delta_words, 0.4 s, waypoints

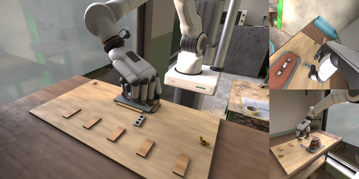R 20 296 456, 0 100 0, 83 0 -56, 14, tips 24 42 155, 24 92 157, 9 62 105, -14 57 94, -30 55 85. Base. Camera 380, 1 47 88, 100 -1 0

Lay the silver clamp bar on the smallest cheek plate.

R right 3 down 60 near 10 ccw 8 open 1t500500500i500500500m500500500r500501500l500501500 B500500500
